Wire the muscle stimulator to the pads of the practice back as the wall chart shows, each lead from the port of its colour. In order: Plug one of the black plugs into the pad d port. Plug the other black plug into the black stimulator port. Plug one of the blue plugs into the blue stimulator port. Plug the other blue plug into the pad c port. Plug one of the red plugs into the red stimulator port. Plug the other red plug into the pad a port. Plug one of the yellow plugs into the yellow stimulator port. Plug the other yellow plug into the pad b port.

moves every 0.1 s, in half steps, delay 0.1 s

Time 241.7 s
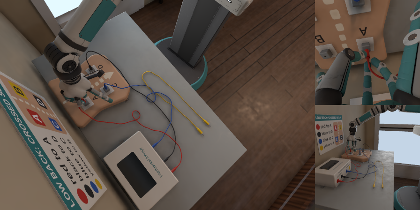C572 R438672307493598484463483409014t500485647i613463629m509512647r492512647l389464631e508568382

Rt500504498i499501501m497496498r503496498l499500499
Rt500501501i500501500m499499500r501499500l499499498
R501496502t500499500i500500499m499499499
Rt500502499i498500501m497497498r502497498l499500499
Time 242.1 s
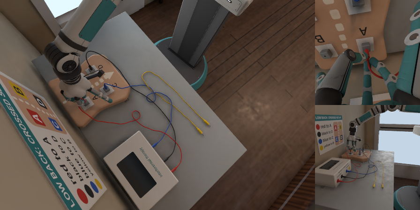C572 R438672307493598484463483409008t500488646i612464630m508510647r493509646l390464632e508568382

Rt500499500i501499499m499500500r501500500l497499497
Rt500503499i500500501m498498499r502498498l497499497
Rt500506498i497501503m497497498r503496498l500500499
Ri494502505m497496497l504501503
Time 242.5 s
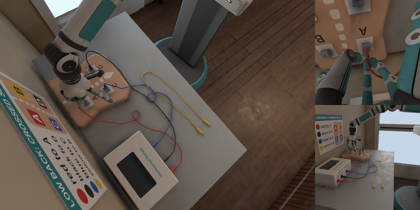C572 R438672307493598484463483409006t500489645i613463629m507508646r494508646l391464633e508568382

Rt500503498i492503507m498498498r502497498l505502504
Ri495502504m498498498r502497498
Rt500503498i498501502l501500500
R500500503l499500499
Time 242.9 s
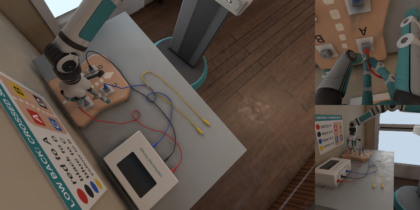C572 R438672307493598484463483409003t500490645i602467639m506508645r494507645l400467640e508568382

R500504503
R502506503l497499498
R504506505i499500500m498497499r503497498
R504508505i499500501m497497499l497499498
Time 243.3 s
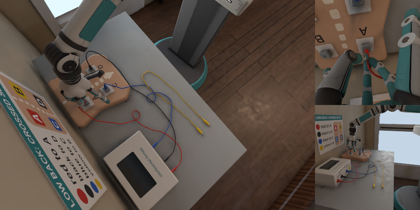C572 R438673307493598484463482409003t500491645i602467639m506508645r494507645l402468641e508568382

R504510505t500504499i498501502l499500499
R505512506500498497500i495501503
R505512506i498501501
R503514508l503501502
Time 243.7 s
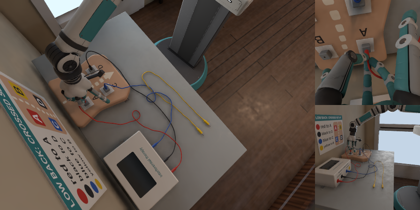C572 R438673307494598484463482409002t500492645i597468642m506508646r495508645l400468640e508568382

R505514506t500502499i505498497m498497498
R504516505t500501500i507498495r502497499l502500501
R504516505t500499500i508497494m499498499r501498499l498499499
R504518505i508497494l497499497
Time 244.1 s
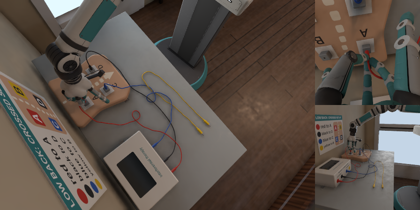C572 R438674307494598483463482409003t500492645i597469642m506509646r494509646l403468642e508568382

R504518505i508497494l496499497
R504520505t500501500m498496498r502496498l495498496
R504520505t500502500i504499497m497495498r503495498l495498496
R504520505i501500500m497495497l496499497
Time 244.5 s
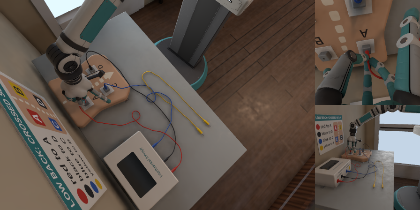C572 R438675307494598483463482409003t500492644i602467638m506509646r494509646l401468640e508569382

R505518506t500502499i499501501l499500499
hold
Rt500500501m498496498r502496498
Ri500500499l496499497
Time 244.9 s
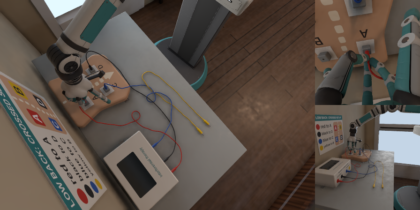C572 R438675307494598483463482409003t500493644i602467639m506509646r494509646l403468642e508570382

Rt500501500m497495498r503495498
Rr503496498
R504516505t500499500i504498497m498496498r502496498
R502508503t500493502i504498497m502501499r498502499
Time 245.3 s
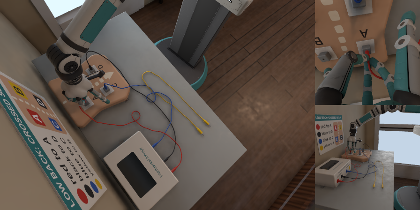C572 R438675307494598483463482409003t500493644i598468641m506509647r494509647l403469642e508570382

R501498502t500482503i509497493m509511500r491512500l491497493
R501496502t500480502i513496489m511514500r487517501l484495487
R501492502t500480501m513517501r487517501l485495488
R502490503r492511500
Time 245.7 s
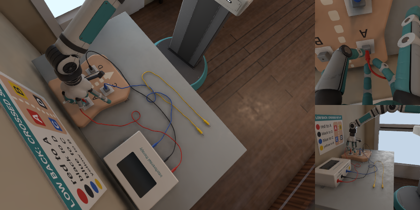C572 R438675307494599484463483409032t500475646i606465635m514518646r486520647l395466636e508570382

R502492503i504499496l496499496
R501492502i503499497l498499498
R500490503t500499500m500501500
R501488504
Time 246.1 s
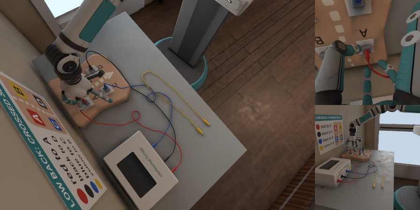C572 R438674307494599484463483409052t500466647i610464632m521527647r480528646l387464629e508569382

R502488506
R502486506
R502482506
R503472508
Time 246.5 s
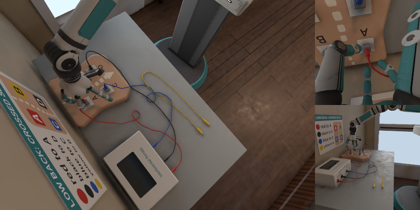C572 R438671308494599484463483409052t500466647i611464631m520528647r480528646l387463629e508566383

R504464509
R505454511
R505448511
R504452512
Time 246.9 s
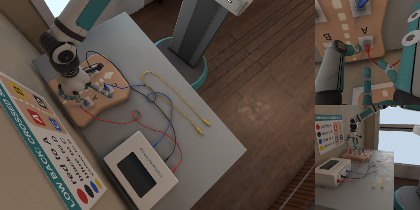C572 R439663309494598484463483409052t500466647i611464631m520528647r480528646l387463629e509559384

R503460510
R503470508
R502480506
R501490504
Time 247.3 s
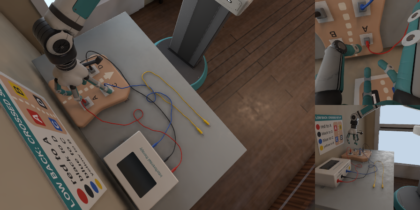C572 R440655311494598484463483409052t500466647i611464631m520528647r480528646l387463629e511552386

hold
R502498503
hold
hold
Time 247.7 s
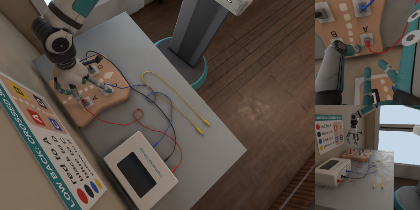C572 R440655311494599484463483409052t500466647i611464631m520528647r480528646l387463629e511551386

R517494500500508500500t500501500i501499499m500499500r500499500
R536492496500516500500i502499498
R561488493500526497500
R583486489500534497500i501500499
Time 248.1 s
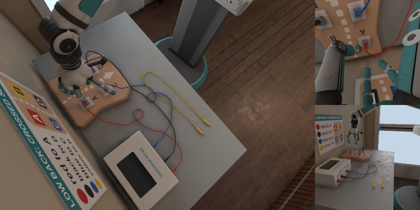C572 R445654310493599484455483412051t500467646i612463630m520527647r480527646l387463629e513548386

R601484486500544497500
R614486484501550494500
R618490481501552494500
R618496479501552494500
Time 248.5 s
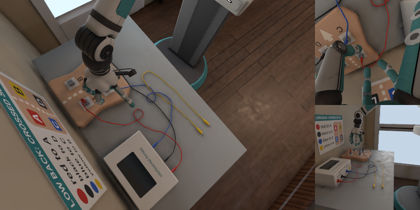C572 R468651307491599488428485432051t500467646i613463629m520527647r480527646l387463629e524536385

R618500479501552494500
R617504477500552493500
R616510475500554493500
R616514475501554494500
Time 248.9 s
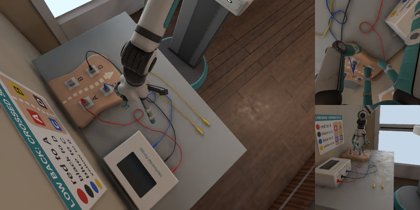C572 R494652302491599492407489466051t500467646i613463629m520527647r480527646l387463629e536530381

R614518474501552494500
R612522473500552493500
R612524473500552493500
R612524473501552494500
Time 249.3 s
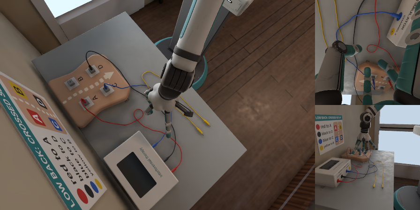C572 R519657296492600496400493505051t500467646i613463629m520527647r480527646l387463629e547531376

R612526471501554494500
R612528471498554494500
R609534473498552494500
R604540474501552494500
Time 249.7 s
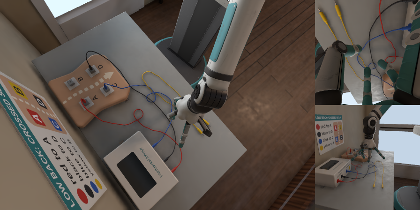C572 R544663289495600499410496544051t500467646i613463629m520527647r480527646l387463629e558536370

R600550472501550494500
R593558472499544496500
R575562478498530497500
R555560484498516497500
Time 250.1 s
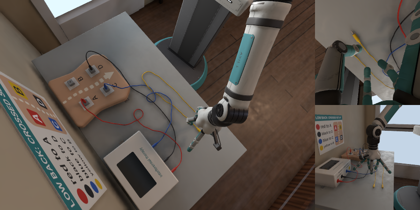C572 R565675283498600501431497572051t500467646i613463629m520527647r480527646l387463629e568547363

R533548491
R518534494
R507516500
hold
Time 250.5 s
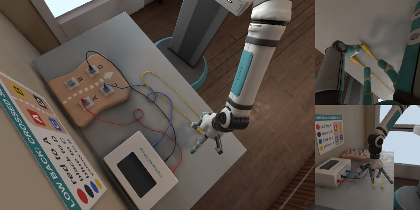C572 R572685280499600501434498575051t500467646i613463629m520527647r480527646l387463629e572557359

hold
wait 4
R500496503
hold
hold
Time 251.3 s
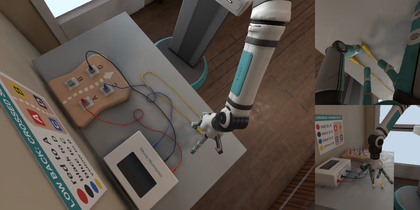C572 R572685281499600501434499575051t500467646i613463629m520527647r480527646l387463629e572557359

hold
R499514506500502500500
R497532507
R499536506
R499532506500500500500
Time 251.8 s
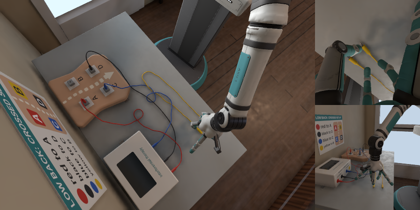C572 R572689281499600501435499576051t500467646i613463629m520527647r480527646l387463629e572559358

R501524504
R500518503
R500510503
R500508503
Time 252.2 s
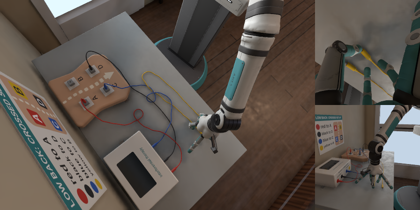C572 R572696281499600501435498576051t500467647i613463629m520527647r480527646l387463629e572564357

R500506503
R500504503
hold
Rt500499500
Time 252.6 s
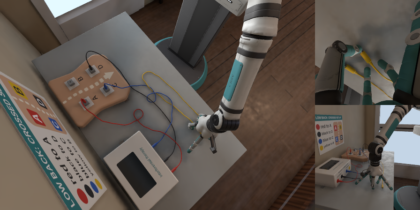C572 R572697281499600501435499576051t500467646i613463629m520527647r480527646l387463629e572565357

hold
hold
Rm495494501r505494501
hold
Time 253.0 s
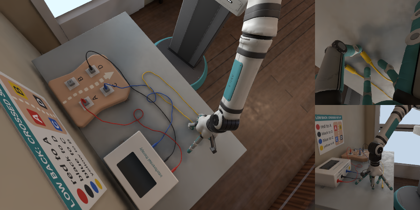C572 R572697281499600501435499576051t500467646i613463629m520527647r480527646l387463629e572565357

Rm495494501r505494501
Rm495494501r505494501
Rm495494500r505494500
Rm495494500r505494500
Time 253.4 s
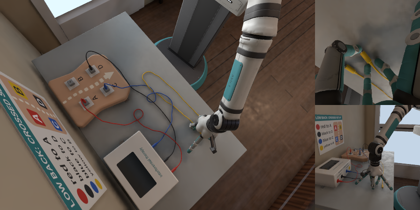C572 R572697281499600501435499576039t500467646i613463629m514520649r486520648l387463629e572565357

Rm495494500r504494500
Rm496493500r504493500
Rm496493499r504493499
Rm496493499r505493498
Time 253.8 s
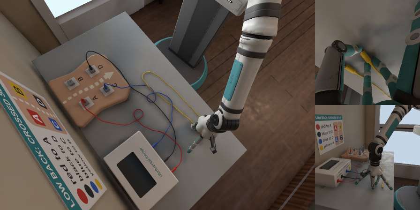C572 R572697281499600501435498576028t500466646i613463629m509513649r491513648l387463629e572565357

Rm496493499
Rm495494498r506493497
Rm493492496r506493497
Rm492491494
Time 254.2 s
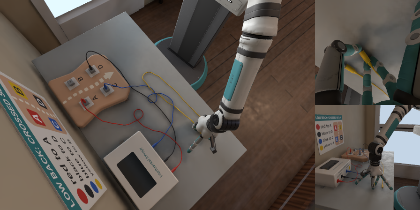C572 R572697281499600501435499576020t500465647i613463629m507507648r494507647l387463629e572565357

Rm496497497r502499499
Rm498501499r501502500
Rm500503500
hold
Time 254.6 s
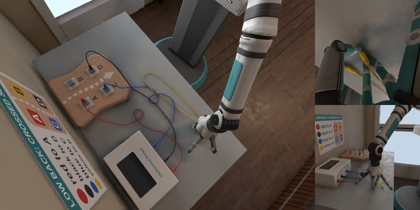C572 R572697281499600501435499576017t500466646i613463629m505505647r494505647l387463629e572565357

hold
hold
hold
R500498503494500495500
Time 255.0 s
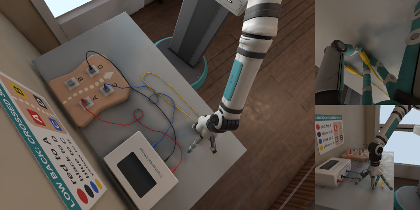C572 R572697281499600501435499576019t500466646i613463629m507507647r493507647l387463629e572565357

R500496503487500489500
R499494506484500485500r502500499
R501492504479500481500
R500494503478500479500
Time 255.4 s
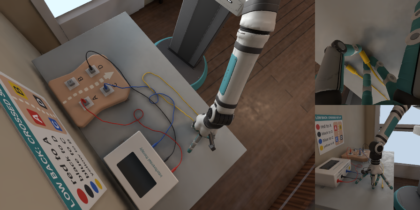C572 R572697281508599491435512575019t500466646i613463629m507507647r493507647l387463629e569561358

R500494503479500481500
R498494504477500482500
R498494504477500482500
R498498504480500482500
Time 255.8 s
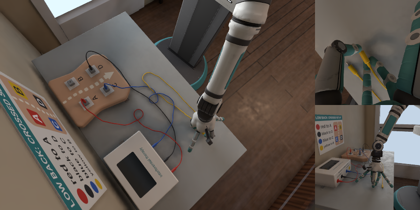C572 R573696281522594475439533571019t500466646i613463629m507507647r493507647l387463629e564556359

R498498504480500482500
R499498506480500482500
R498498504479500481500
R498498504475498479500
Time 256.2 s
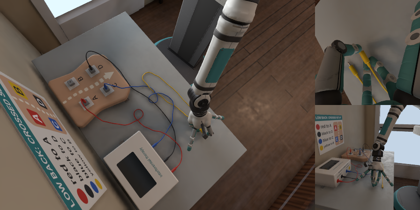C572 R573695281534586462444551565019t500466646i613463629m507507647r493507647l387463629e560555360

R496500505475500479500
R496500505475500479500
R496500505475500479500
R496498505478500484500
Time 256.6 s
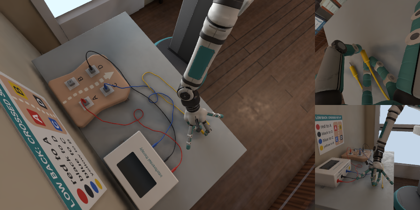C572 R572695281546571447454570554019t500466646i613463629m507507647r493507647l387463629e553559360

R498498504489500491500
hold
hold
hold
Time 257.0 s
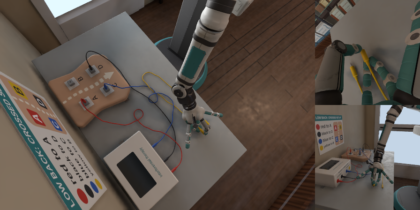C572 R572695281550564442458577549019t500466646i613463629m507507647r493507647l387463629e550562360

hold
Rt500512502
hold
Rt500514500
Rt500510498
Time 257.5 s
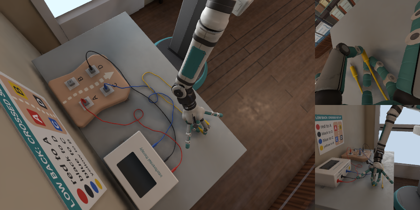C572 R572695281550564442458577549014t500474648i613463629m507507647r493507647l387463629e550562360

hold
Rt500507498
Rt500507497
Rt500508497
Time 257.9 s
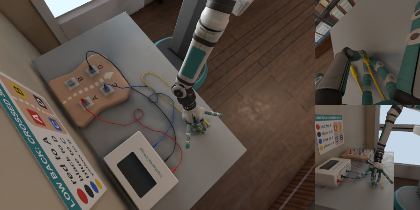C572 R572695281550564442458577549009t500483647i613463629m507507647r493508647l387463629e550562360

Rr504497499
Rt500504499r505495498
Rt500501500m496496498r507493496
Rt500498500m495496497r509490493
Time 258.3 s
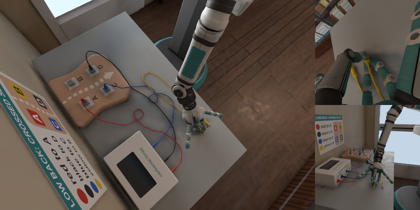C572 R572695281550564442458577549008t500487646i613463629m507509648r493509649l387463629e550562360

Rt500497500m496497498
Rt500497498m497499498
Rt500499498m497500499r504496496
Rt500502497r501499498
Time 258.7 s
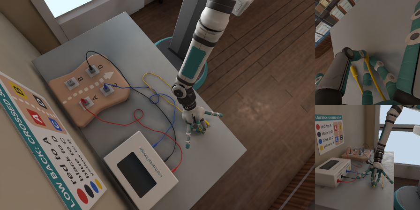C572 R572695281550564442458577549008t500482647i613463629m508506647r495506647l387463629e550562360

Rt500506498r500501500
Rt500509499
Rt500497502m497499500
R500496503t500498500m497498498r503497498
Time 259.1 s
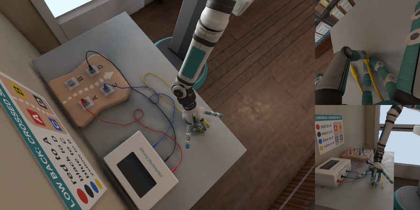C572 R572695281550564442458577549008t500484645i613463629m507507648r493507648l387463629e550562360

R500494503t500501498i497501503m495495496r505494496l502501502
R500490503t500506497i494502505m494494495r506494495l506502506
R500486503i494502505l507502506
R500480503t500505498i494502505l507502506
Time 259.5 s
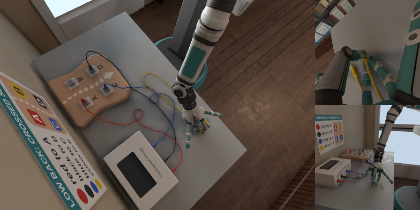C572 R572694281550564442458577549007t500483646i611464631m506506647r494506647l388464630e550562360

R500474503i494502505l507502506
R501470502i494502505
R501472502i494502504l503501502
R500482503i494502504l502501501
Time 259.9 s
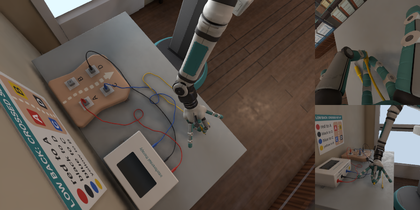C572 R572690282550564442458577549007t500483646i603466637m506506647r494506647l398467639e551557361

Rl502501502
Ri495502503l504501502
Rl504501503
R500494503i496501502l503501502
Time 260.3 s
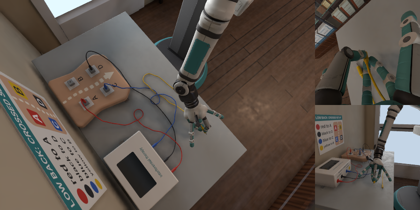C572 R572688282550564442458577549007t500483646i597468641m506505647r494506647l401468640e551556362

R498482501i496501502l503501501
R494470502500502500500l498500499
R482456503507508503500i497501501
R472448503515516507500i497501501
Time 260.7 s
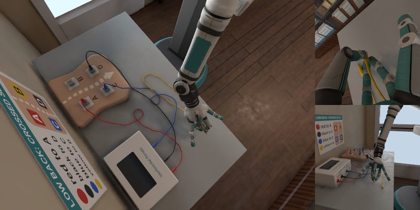C572 R572685281550564442458577549007t500483646i593470644m506505647r494506647l407470644e551553363

R468444501523528511500
R467450502528536512500
R460456502526542516500
R455464503522546516500i499500500
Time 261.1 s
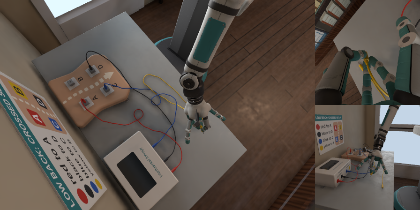C572 R564674282535576445465565568007t500483646i590471645m506506647r494506647l401468641e554539368

R455474506516546515500
R457482506512544516500
R464490504508538514500
R472496506504528509500
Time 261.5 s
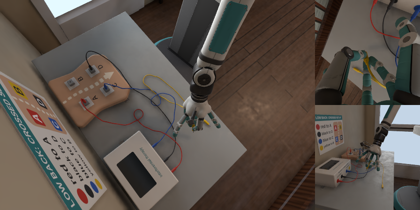C572 R554669282507585448484552584007t500483646i589471645m506505647r494506647l401468641e559532373

R477498506503522508500
R480498507501522509500
R480498507499522508500
R476500508497524510500
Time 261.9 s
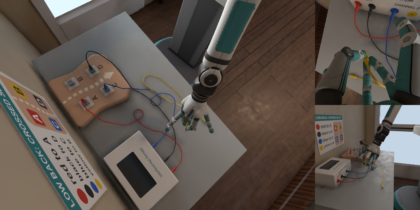C572 R548668282492587451498549587007t500483646i589471645m506505647r494506647l401468641e561531373

R466504507492532513500
R457506509490542517500
R450510509486546518500
R449516508479548518500
